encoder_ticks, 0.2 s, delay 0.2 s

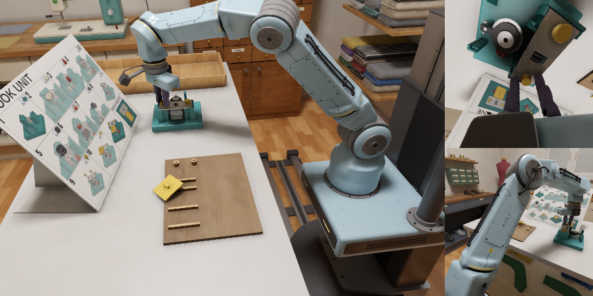R joints -1 37 -32 72 -8 90 85, 616 -167 88, 0 0 -100, -62 78 0, 24. Torso joints 326. Camera 533 727 542, -8 -81 -59, -99 12 -3
2037,2468,1686,2869,1960,3078,3010,24,326

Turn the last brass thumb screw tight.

2111,2448,1841,2865,1875,3058,2510,24,326
